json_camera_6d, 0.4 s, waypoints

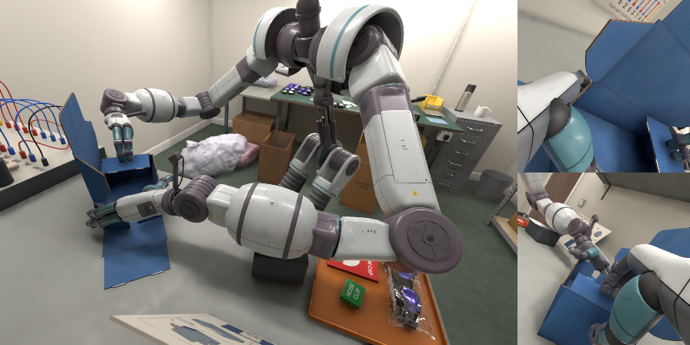R -438 -51 788, 17 99 0, 41 -7 -91, 51, tips 21 22 153, 30 94 154, 7 95 155. L -348 61 656, -53 -13 84, 79 -45 42, 119, tips 22 45 129, 30 -161 130, 6 -176 138. Base. Camera 491, 9 -85 -51
{"right": {"position": [-0.438, -0.051, 0.788], "rotation": [0.897, -0.152, 0.416, 0.410, -0.068, -0.910], "gripper": 0.051, "thumb": [0.021, 0.022, 0.153], "index": [0.030, 0.094, 0.154], "middle": [0.007, 0.095, 0.155]}, "left": {"position": [-0.348, 0.061, 0.656], "rotation": [-0.322, -0.882, -0.343, 0.785, -0.451, 0.424], "gripper": 0.119, "thumb": [0.022, 0.045, 0.129], "index": [0.030, -0.161, 0.130], "middle": [0.006, -0.176, 0.138]}, "base": [0.000, 0.000, 0.000]}

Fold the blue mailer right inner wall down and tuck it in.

{"right": {"position": [-0.443, -0.040, 0.786], "rotation": [0.896, -0.153, 0.417, 0.437, 0.125, -0.891], "gripper": 0.049, "thumb": [0.021, 0.022, 0.153], "index": [0.030, 0.094, 0.155], "middle": [0.006, 0.089, 0.154]}, "left": {"position": [-0.349, 0.062, 0.656], "rotation": [-0.317, -0.884, -0.344, 0.786, -0.448, 0.426], "gripper": 0.119, "thumb": [0.021, 0.045, 0.129], "index": [0.030, -0.160, 0.131], "middle": [0.006, -0.176, 0.138]}, "base": [0.000, 0.000, 0.000]}
